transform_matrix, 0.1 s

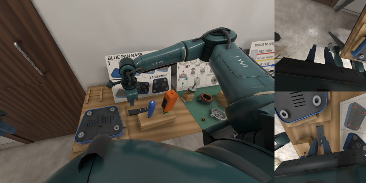R 400 -98 109, -1 -3 -100, 100 -6 -1, 17. L 399 402 145, 0 1 -100, -12 -99 -1, 27. Base. Head -19 46. Camera 106 -27 501, 66 -23 -72, -33 -94 0
right matrix: 0.056 0.998 -0.008 0.400 0.998 -0.056 -0.030 -0.098 -0.030 -0.006 -1.000 0.109; gripper: 0.017
left matrix: 0.992 -0.124 -0.003 0.399 -0.124 -0.992 0.006 0.402 -0.004 -0.006 -1.000 0.145; gripper: 0.027
base: 0.000 0.000 0.000
head: -0.338 0.799

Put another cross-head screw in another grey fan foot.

right matrix: 0.055 0.998 -0.008 0.394 0.998 -0.055 -0.006 -0.138 -0.007 -0.008 -1.000 0.100
left matrix: 0.992 -0.124 -0.003 0.398 -0.124 -0.992 0.007 0.402 -0.004 -0.007 -1.000 0.145
head: -0.336 0.798
